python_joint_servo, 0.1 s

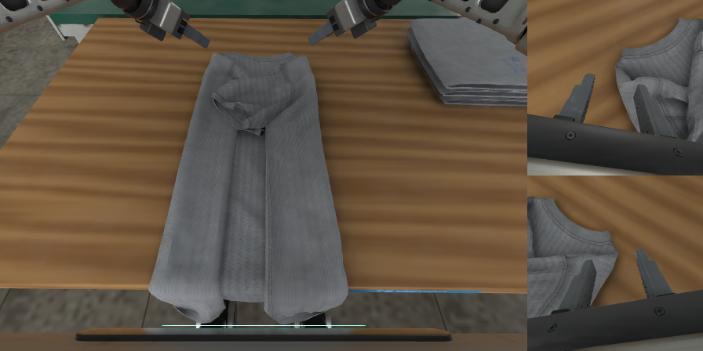R joints 84 28 -87 54 -77 48 -26, 687 -133 78, 47 49 -73, 70 -71 -2, 48. L joints 86 31 -92 57 108 -46 -27, 680 153 76, 47 -48 -74, -70 -71 2, 48. Torso joints 319. Base. Head 0 57. Camera 110 0 379, 54 0 -84, 0 -100 0
right.servo_j([1.467, 0.484, -1.512, 0.941, -1.336, 0.832, -0.448])
right.gripper.move(0.048)
left.servo_j([1.503, 0.546, -1.598, 0.991, 1.887, -0.803, -0.474])
left.gripper.move(0.048)
torso.move(0.319)
base.move(0.000, 0.000, 0.000)
head.move(0.000, 0.995)

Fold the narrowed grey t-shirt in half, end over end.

right.servo_j([1.445, 0.434, -1.504, 0.882, -1.324, 0.823, -0.453])
left.servo_j([1.477, 0.491, -1.583, 0.924, 1.895, -0.793, -0.486])
head.move(0.000, 0.993)
